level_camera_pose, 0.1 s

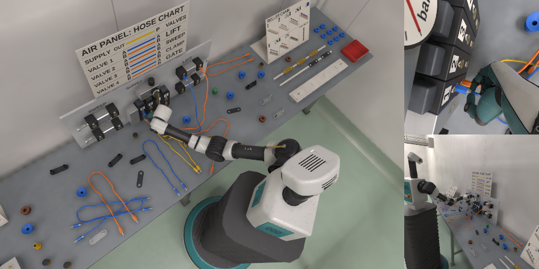R -157 1339 716, -80 60 5, 56 71 43, 0, tips 18 37 106, 20 55 108, 7 44 64, -10 43 57, -22 42 51. Base. Camera 2301, 10 90 43, 99 -11 0
R461835429420560505556571543000t500500500i500500500m500500500r500500500l500500500 B500500500

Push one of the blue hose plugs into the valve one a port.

R461834429420560505556571543009t499491500i498511499m500499510r500498506l501498505
